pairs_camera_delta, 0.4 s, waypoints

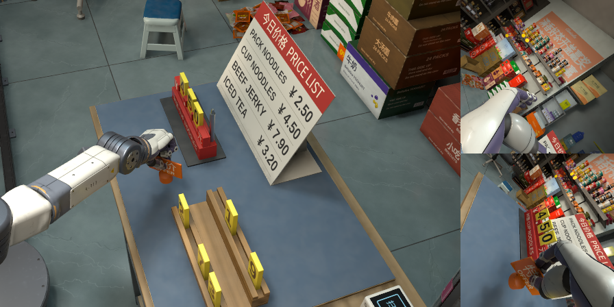R -160 22 1250, 30 56 77, 17 -83 54, 0, tips 16 41 124, 22 55 125, 7 52 125, -10 42 56, -22 41 51. L -435 -452 1307, 99 6 -14, -14 76 -64, 96, tips 15 12 123, 21 -106 124, 4 -106 125, -13 -107 122, -28 -104 102. Camera 1069, 5 -67 -74

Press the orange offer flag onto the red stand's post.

R: position x=+70 y=-124 z=-14 rotation rx=-2.5 ry=+18.4 rz=+22.0 thumb thumb_x=+5 thumb_y=+40 thumb_z=-25 index index_x=-3 index_y=-21 index_z=-10 middle middle_x=-3 middle_y=-22 middle_z=-14 ring ring_x=+0 ring_y=+0 ring_z=+0 little little_x=+1 little_y=-1 little_z=+1 | L: position x=+0 y=+0 z=+0
